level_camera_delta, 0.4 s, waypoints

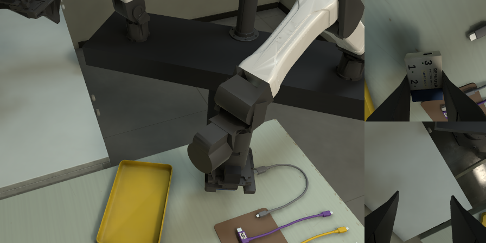R -337 442 802, 0 100 3, 95 1 -31, 75. L 91 638 480, -3 100 -2, 100 3 -4, 44. Camera 690, 0 71 71, 100 0 0

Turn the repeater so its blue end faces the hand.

L501506503500588497490
